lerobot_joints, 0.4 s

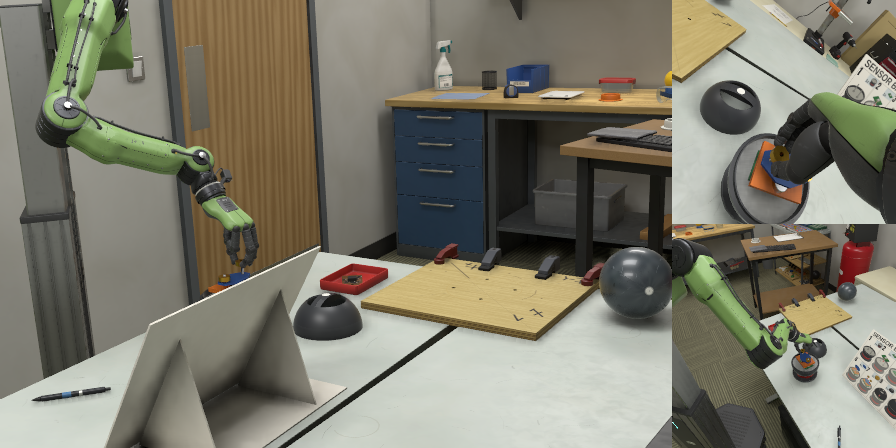R joints -29 43 101 -57 81, 307 -464 899, 1 -1 -100, 58 -82 1, 18, tips 14 28 124, 24 62 125, 7 61 125, -10 43 56. Torso joints 904. Base. Camera 133 -2298 1446, 20 95 -25, 97 -22 -5
{"j1.pos": -28.8, "j2.pos": 43.3, "j3.pos": 100.6, "j4.pos": -57.0, "j5.pos": 81.5, "grip.pos": 19, "thumb_x.pos": 14.3, "thumb_y.pos": 28.2, "thumb_z.pos": 124.4, "index_x.pos": 23.9, "index_y.pos": 61.5, "index_z.pos": 125.3, "middle_x.pos": 6.6, "middle_y.pos": 61.0, "middle_z.pos": 125.5, "ring_x.pos": -10.0, "ring_y.pos": 43.1, "ring_z.pos": 56.0, "t1.pos": 903.7, "forward.pos": 0.0, "left.pos": 0.0, "turn_left.pos": 0.0}

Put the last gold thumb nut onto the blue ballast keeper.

{"j1.pos": -27.6, "j2.pos": 41.9, "j3.pos": 98.6, "j4.pos": -56.0, "j5.pos": 79.8, "grip.pos": 3, "thumb_x.pos": 14.5, "thumb_y.pos": 36.4, "thumb_z.pos": 122.3, "index_x.pos": 23.3, "index_y.pos": 56.6, "index_z.pos": 123.6, "middle_x.pos": 6.1, "middle_y.pos": 56.7, "middle_z.pos": 123.2, "ring_x.pos": -10.0, "ring_y.pos": 43.1, "ring_z.pos": 55.9, "t1.pos": 903.7, "forward.pos": 0.0, "left.pos": -0.2, "turn_left.pos": 0.0}
